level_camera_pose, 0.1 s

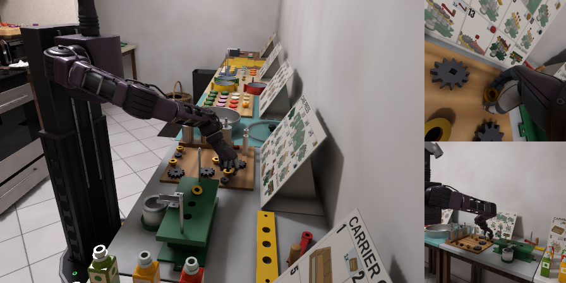R 67 552 918, -1 100 -1, 79 0 -61, 36, tips 12 15 105, 20 63 106, 5 63 106, -8 34 55, -18 33 50. Base. Camera 1408, 1 43 90, 100 -2 0
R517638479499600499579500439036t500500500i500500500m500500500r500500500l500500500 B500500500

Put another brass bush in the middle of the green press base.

R517638480499600499579500439028t500502499i500499499m500499499r500500501
